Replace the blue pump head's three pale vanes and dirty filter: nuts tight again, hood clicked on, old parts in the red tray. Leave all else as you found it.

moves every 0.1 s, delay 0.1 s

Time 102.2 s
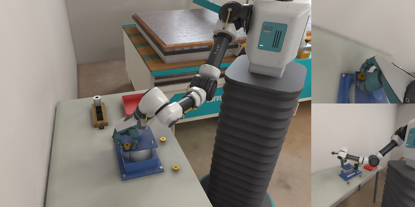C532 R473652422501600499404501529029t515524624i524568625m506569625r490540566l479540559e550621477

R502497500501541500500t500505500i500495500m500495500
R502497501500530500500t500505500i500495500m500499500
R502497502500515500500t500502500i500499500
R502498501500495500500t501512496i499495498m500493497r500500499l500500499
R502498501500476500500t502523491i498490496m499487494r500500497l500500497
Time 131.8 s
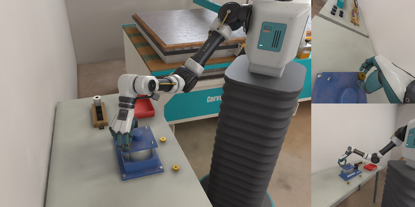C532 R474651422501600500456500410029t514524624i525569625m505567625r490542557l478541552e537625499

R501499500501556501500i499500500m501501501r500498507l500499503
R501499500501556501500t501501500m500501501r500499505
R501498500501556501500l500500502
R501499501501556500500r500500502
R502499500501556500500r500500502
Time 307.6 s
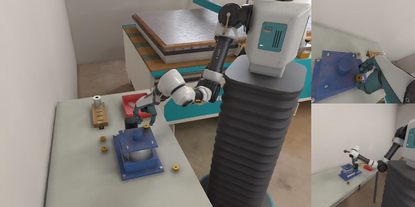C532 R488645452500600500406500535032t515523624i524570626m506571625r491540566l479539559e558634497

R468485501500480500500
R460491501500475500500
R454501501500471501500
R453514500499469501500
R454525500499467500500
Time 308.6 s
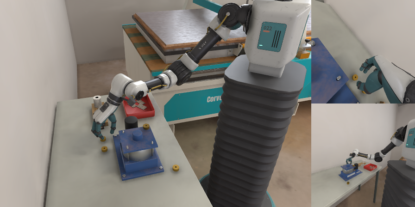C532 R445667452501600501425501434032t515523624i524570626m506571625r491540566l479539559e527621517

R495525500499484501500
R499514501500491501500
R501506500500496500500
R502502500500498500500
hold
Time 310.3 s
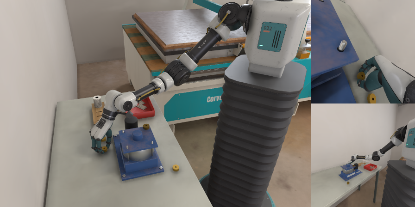C532 R443683452500600500437500422021t515529625i524564626m506565626r491540566l479539559e526619510

Rt502522492i498489496m500488495r500500497l500500497
Rt502524492i498491496l501500497
R502497500i498490497m499489496r500500497
R502493500r499500497l501501498
R502487500500499500500m499488495l500500498
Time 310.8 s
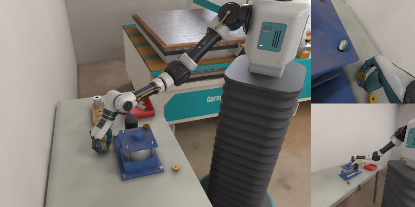C532 R443683452500600500437500422018t515530624i524562625m506564625r491540562l479539556e526619510

R503475498500491500500r500500497l500500498
R507465495499482500500l500500498
R513455489499475500500t502524491i498489496m500487494r500501497l500501498
R520449483500469500500t503527490i498487496m500486494l500501498
R526448475500466500500t503530488i498486495m500484493r500501498
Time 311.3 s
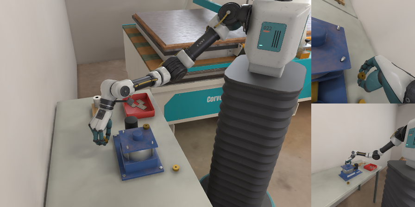C532 R447666448500600500462500407017t515530624i524562625m506563625r490541558l479540553e522616514

R530452470500465500500t503531487i498485494l500501499
R535459466500465500500r500501499l500501499
R537468465500467500500m499483492
R537480465500469499500
R533492469500473499500i497487495r499501499
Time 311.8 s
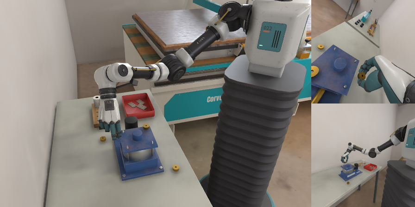C532 R465646430499600500529500404017t515531624i525561625m507563625r490542557l478542551e520608498

R526500476500479499500t503528489i497488496m499485493
R518503484500486500500t502522492i498491497m499488495r500501499
R510502493500493500500
hold
hold
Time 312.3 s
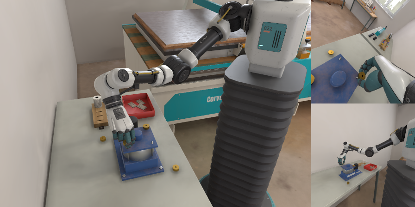C532 R473647422500600500550500414017t515530624i524562625m506564625r490543556l478542551e522605488

hold
R502499500
R503501501499500501500
R503503501
R502505501
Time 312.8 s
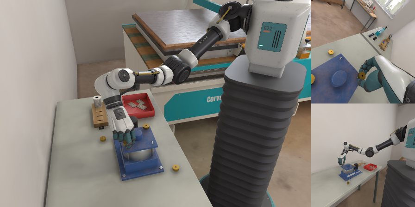C532 R474648422499600499550500414017t515531624i524562625m506564625r490543556l478542551e522606489

R501505500
R501505501
hold
R502499500
hold
hold
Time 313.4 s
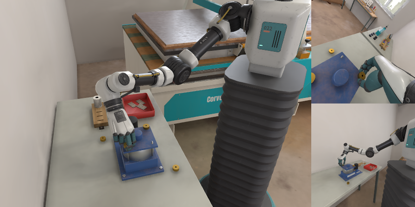C532 R473651423499600499550500414017t515530624i524562625m506564625r490543556l478542551e523606489

R502498500500505499500t502526490i497488496m499485494
R501498499501512499500t502529488i497486495m499484493
R501498499501525500500t502531487m500483492
R501498500500538500500
R501498500499546500500
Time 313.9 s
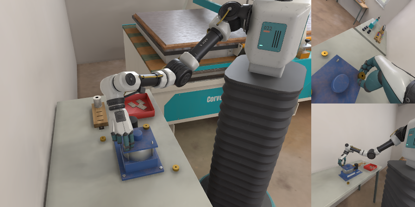C532 R473651423500600501525501403017t515530624i524562625m506563625r490543556l478542551e525611493

R501499500500550501500t502527489i498488495m499486493
R501499500500552501500t501525490i498489496m498487494
R501498500500553500500t502528489i498488496m498485493
R501498500500554500500t503531487i498486495m499483492
R501499500501555500500
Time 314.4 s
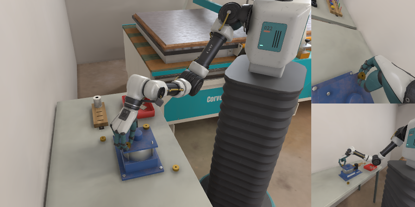C532 R474651422501600500436500423017t515530624i524562625m506563625r490543556l478542551e539626498

R501498500501555500500
R501498500501554500500i497487495
R501499501501554500500
R501498501501555500500
R501498501501551500500
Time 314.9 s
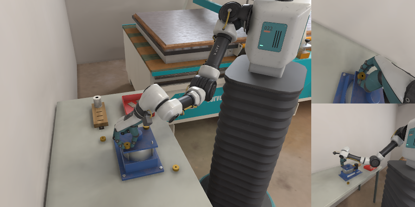C532 R473651422501600499401501514017t514530624i524561625m507563625r490543556l478542551e550623480

R502498501501544500500t503524491i498491497m498487494
R502498501500538500500t502521493i498493498m498488495
R502498501500527500500t501510497i499496499m500494498
Rt500499500i500499500m501500500
R502498501500491500500t500498500i500502500m501502500
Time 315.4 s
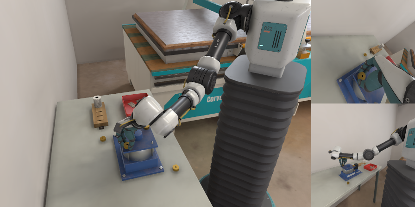C532 R473651422500600500431500573019t515529624i525562625m507564625r490543556l478542551e545605464

R502498501500473500500t500496500i500504500m501504500
R502499501500463500500t500496500i500506500m500505500r500498502l500499502
R501499501500455500500i499505500m500503500r500499504l500499503
R501498500499448500500t500499500m499501500r500497505l501498506
R501498500499445501500r500499506l500499504
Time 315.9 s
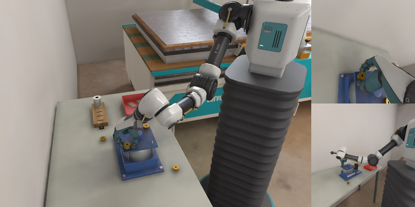C532 R474651422501600500400501509030t515524624i524569625m507569625r490541560l478540554e550622478

R501498500500445501500l500500503
R501498500500444500500r500501503l500500502
R501498500499444500500r500500502
R501498500499444500500r500500502
R502498500500445500500l501500501
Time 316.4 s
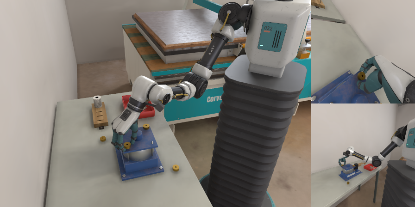C532 R473651422500600501433500426030t515524624i523569625m506569625r490540565l478540558e543627494

R501497500499446499500
R501497500499448499500t500502500i500497500m500497500l501499501
R501497500499452499500t500504500i500495500m500495500l500499501
R501497500500457499500t500504500i500495500m500495500
R501497500500462500500t500501500i500495500m500495500
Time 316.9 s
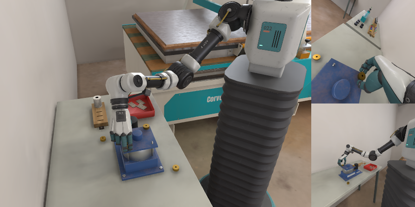C532 R473651422500600500522500403024t515526624i523566626m506565625r490540566l479539559e527616496

R502497500499475500500t500502499i500499499m500499499
R502497501500492500500t501514496i499494497m500495497r500500499l500501498
R502498502500513500500t503526491i498488496m499490495r500500497l501500497
R502498502500530500500t503532488i498485495m499487494l501500497
R502497501500540500500t504530488i498485495r500500497l501501497
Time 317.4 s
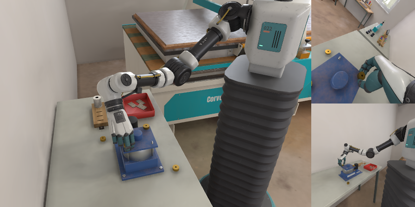C532 R473651422500600500537500407018t514530623i523563625m506561624r490540564l479539557e523608490

R502497500500545500500t505530488i498483494m500486494r500500497l501500498
R502498500500549500500l500500498
R503498499500553500500t506529488r500500497l500500498
R503498500500556501500t507530487l500500498
R502498500500557501500t508530487m498485493r500501497l500501498
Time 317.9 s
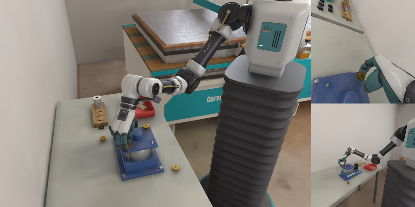C532 R473651423501600500442500418016t512531623i525562625m507562624r491540559l479540553e540626497

R502498499501557500500
R502498499501556500500
R502498499501556501500t508530487r499501499l500501499
R502498499501556501500
R501498499501556500500
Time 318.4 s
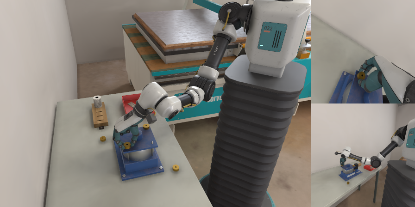C532 R473651423501600499400501499016t513531623i525563625m505561624r490541557l479541552e550625483

R501497499501549500500t508530487m500487494r500501499
R501497499501543500500
R501497499501537500500t506523492i497487496m500490496
R501497499500522500500t502508498i499496499m500496499
R501497500500504500500t500499500i500501500m500501500r500499500
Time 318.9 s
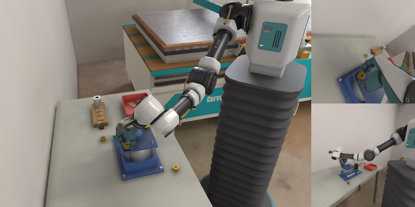C532 R474651422500600500430500571017t513530624i524563625m505561624r490542556l478541551e546607465

R501497500500484500500t500497500i501503500m500503500
R501498500500468500500t500496500i501505500m500505500
R502498500500459500500
R502498501500452501500t500498500i500501500
R502498501500447501500t501498500i499500500r500500503l500499502
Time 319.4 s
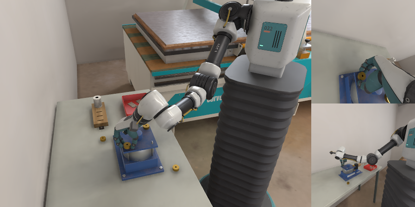C532 R473651422501600500405501531027t513526624i525568625m505567625r490541556l478541551e549616472

R502498501500444500500t502499500i499500500m501501500r500499504l500498505
R501497500500444500500i499501500m501502500
R501498500500444500500r500499505
R501498500499444500500r500500504l501500502
R501498500499444500500r500500504
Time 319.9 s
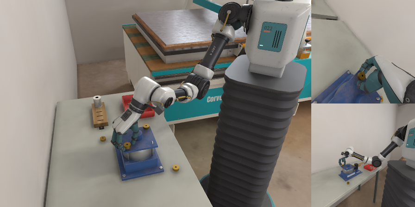C532 R473651422500600501424501435029t514525624i524569625m506569625r490540562l478539556e545627492

R501497500499444500500m500500501l500500502
R501497500500447499500r500500502l500500502
R501498500500450499500t500506500i500495500m500496500
R502497500499454499500t500509501m500495500
R501497500499458499500t500503501i500495500m500495500
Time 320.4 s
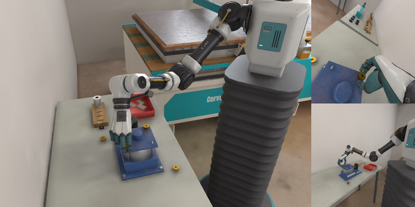C532 R473651422499600500513501401024t515527624i524566625m506567625r490540566l478539559e529618497

R501497500500466499500t500497500i500495500m500495500
R502497500500481500500t500510497i499496499m500496498r500500499
R502497501500494500500t501524492i498491497m500492496r500500497l500500498
Rt502528491i498491497m500492496l501500497
Ri499489496m500491496r500500497
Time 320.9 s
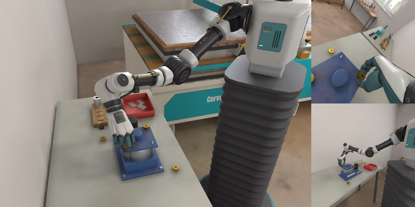C532 R473651422500600500550500413018t516530624i523563625m506563625r490540564l479539557e523606488

Rt501524491r500500497l501501498
Rr500500497l500500498
R503496499r500500497l500500498
hold
Rt501527490i497488496m499488495r500501497l500501498
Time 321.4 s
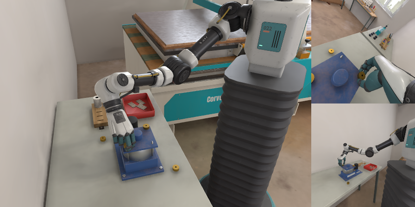C532 R473651422500600500550500413018t516530624i524562625m506563625r491540560l479540554e523606488

Rt502530488i497486495m499487494l500501498
Rt503533485i497485494m499485493l500501498
R503496499500501500500r499501499
R503496499500514500500t503533486r499501499l500501499
R503496499500530501500
R503496500499540501500
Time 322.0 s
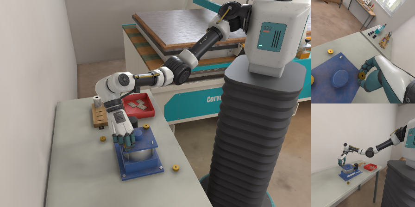C532 R473651422501600501543500410017t515530624i523562625m506562625r490542557l478541552e524608490

R502496500499545500500m500486494r500502499
R502496499500550500500
R502496499500553500500
R502496499500556501500
R502496499500557501500
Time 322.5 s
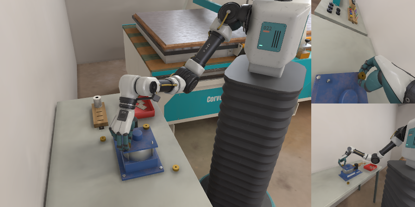C532 R474651422501600501460501408017t513530624i523562625m506564625r490543556l478542551e536624499

R502496500500557501500
R501496500500556501500t506533486m499484493
R501496500500556501500
R502496500501556501500
R502496500501556501500
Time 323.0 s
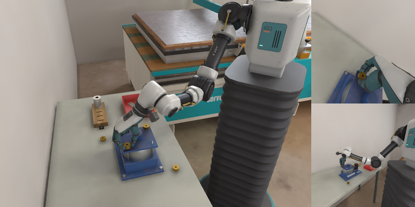C532 R474651422501600499401501488017t513531624i523562625m505564625r490543556l478542551e550625483

R501496500501550501500
R501496500501543500500
R502496501500537500500t505525491i498488496m500487495
R502496501500522501500t502509498i499496499m500495499
R502496501500504500500t500499500i500501500m500501500
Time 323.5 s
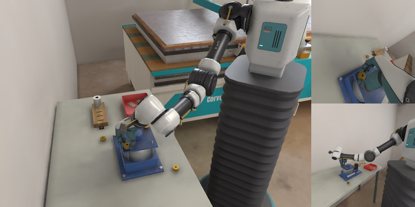C532 R473651422500600500427501568017t513531624i523563625m505564625r490543556l478542551e546607465

R502496501500484500500t499497500i500503500m500503500
R502497501500469500500t500496500i500504500m500505500
R502498501500459500500t500494500i500505500m501505500r500498503l501498502
R501498501500451500500t501496500i500505500m501502500r500499503l500499503
R501499501500447500500t501498500i500501500r500498506l500498506
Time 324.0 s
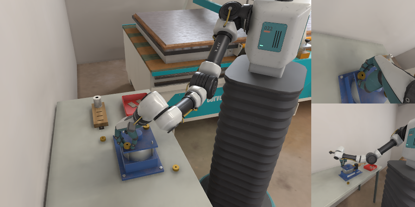C532 R474651422501600500408501540028t513526624i523568625m505569626r490543557l478541552e549616472

R501499501500445501500t501500500i500499500r500499503
R501498500499444501500t501501500l500500503
R501498500499444500500r500500502l501500502
R501498500500444500500
R502498500500443500500r500500502
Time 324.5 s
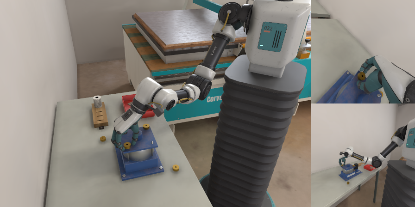C532 R474651422500600500418500443030t515525624i524569625m506569626r490541562l478540558e546627492

R502498500500444499500r500500502l500500501
R501498501500447499500r500500502
R501498501499450499500t500505500i500496500m500494499r500499502
R501498500499454499500
R501498500500458499500t500505500i500495500m500495500
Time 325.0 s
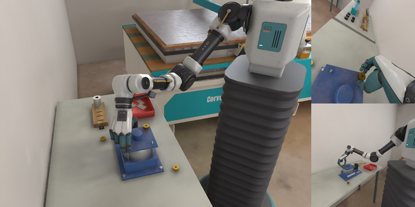C532 R474651422499600501504501400027t515526624i524568625m506568626r490541565l478539559e529618498

R501497500500466499500t499499500i500495500m500496500
R502497500500481499500i500495500m500496500
R503497501500501500500t500512497i499496499m500496498r500500499
R502498502500521500500t502526492i499492497m500492496r500500497l501500497
R502498502500534500500t503527491i499492497
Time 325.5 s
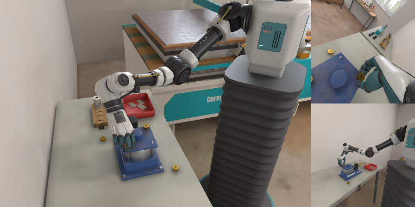C532 R473651422500600500547500412020t515526625i524562626m506561625r490540566l478539559e523607489

R503497501500542500500t505526490i498490496m500491495r500500497
R503498500500547500500t506527489i498487495m499488494r500500497l501500498
R503498499500551500500t507531487i497484494m499485493l501500498
R503497499500554500500r500500497l500500498
R503497499500556500500l500500498
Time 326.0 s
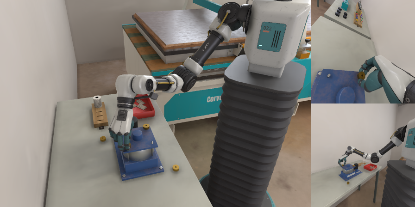C532 R473651423500600500471500404017t514531624i524563625m506562624r490540561l479539555e534623500

R503497499500556500500r500501497l500500498
R502498499500557500500
R502497499501556501500t507530487l500501498
R502497499501556501500
R502498498501557500500r499501499
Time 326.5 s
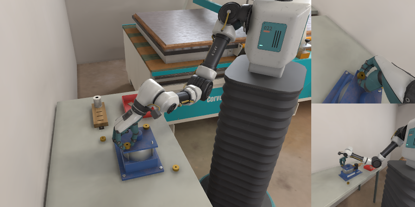C532 R473651423501600499403501476017t515531624i523564625m506561624r490540558l479540552e549626486

R502497498501554500500
R502497498501547500500r500501499l500501499
R502497498501542500500
R502497499501532500500t503518494i499491497m500492497
Rt500502500i500499500m500499500l500499501
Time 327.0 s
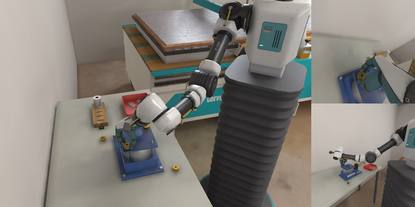C532 R474651422500600500426500568017t515531624i523564625m506561624r490542556l478541551e546606465

R501497499500496500500t500498500i500502500m500502500r499500501
R501497500500477500500t501496500i500504500m500503500
R502497500500464500500t501496500i500504500m500504500
R502498500500456500500
R501498500500449500500i499500500m500501499
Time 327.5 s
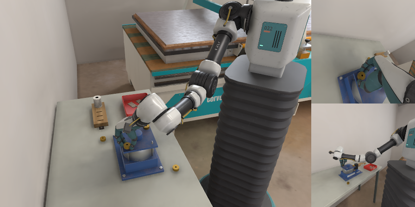C532 R474651422500600500413500549025t515527624i523568625m506566625r490542557l478540552e549614470

R501498501500446500500t500498500i500499500
R501498501500444500500t500499500m500501500r500500503l501499502
R502498500499444500500i501500500r500499504l501499505
R502498500499444500500m501502501
R501498500499444500500r500500502l500500503
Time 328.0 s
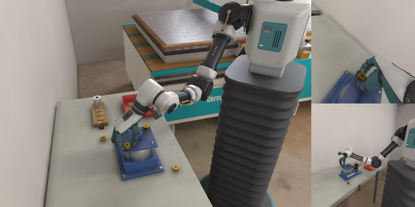C532 R474651422501600501411501454028t515525624i523568625m506567624r490541560l478539554e547627489

R501498500499444500500r500500502l500500503
R501497500500446500500l500500502
R501497500500447499500r500500502l501500502
R501497500499451499500t500505500i500495500m500496500r500499503
R501497500499456499500
